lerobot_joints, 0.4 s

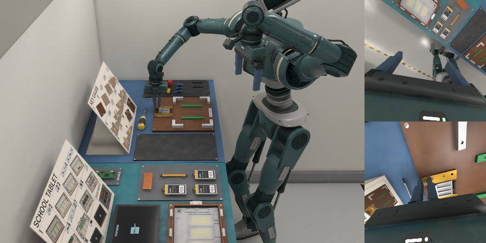R joints 70 63 -99 89 80 -63 141, 437 -387 35, 0 0 -100, -93 38 0, 12. L joints 160 61 -126 93 -58 115 -151, 360 379 521, 0 0 -100, 0 -100 0, 110. Torso joints 472. Base. Camera 960 1428 1109, -29 -80 -53, -94 34 0
{"right_j1.pos": 69.5, "right_j2.pos": 63.2, "right_j3.pos": -99.2, "right_j4.pos": 88.9, "right_j5.pos": 80.3, "right_j6.pos": -62.9, "right_j7.pos": 140.9, "right_grip.pos": 10, "left_j1.pos": 159.6, "left_j2.pos": 61.2, "left_j3.pos": -126.4, "left_j4.pos": 93.4, "left_j5.pos": -58.2, "left_j6.pos": 115.3, "left_j7.pos": -151.0, "left_grip.pos": 100, "t1.pos": 472.2, "forward.pos": 0.0, "left.pos": 0.0, "turn_left.pos": 0.0}

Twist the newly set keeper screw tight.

{"right_j1.pos": 71.0, "right_j2.pos": 63.3, "right_j3.pos": -100.8, "right_j4.pos": 89.2, "right_j5.pos": 80.8, "right_j6.pos": -62.6, "right_j7.pos": 89.1, "right_grip.pos": 10, "left_j1.pos": 159.6, "left_j2.pos": 61.3, "left_j3.pos": -126.4, "left_j4.pos": 93.4, "left_j5.pos": -58.2, "left_j6.pos": 115.3, "left_j7.pos": -151.0, "left_grip.pos": 100, "t1.pos": 472.6, "forward.pos": -0.1, "left.pos": 0.0, "turn_left.pos": 0.0}
